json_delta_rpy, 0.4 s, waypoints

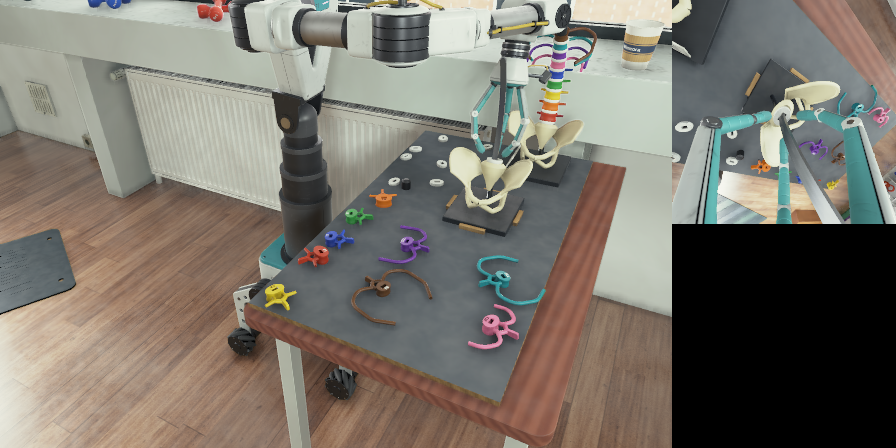R 562 -30 901, 0 -29 -96, 5 -96 29, 45, tips 0 -29 200, 25 14 200, -25 15 200. Base. Camera 817 -1170 1451, -43 71 -55, 87 50 -4

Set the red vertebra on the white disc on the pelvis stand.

{"arm": {"position": {"x": -19.6, "y": -35.5, "z": 89.2}, "rotation": {"roll": 4.1, "pitch": 7.6, "yaw": 13.6}, "thumb": {"thumb_x": 0.0, "thumb_y": -0.5, "thumb_z": -0.1}, "index": {"index_x": 0.3, "index_y": 0.3, "index_z": -0.1}, "middle": {"middle_x": -0.4, "middle_y": -0.3, "middle_z": -0.1}}, "base": {"forward": 0.0, "left": 0.4, "turn_left": 0.0}}
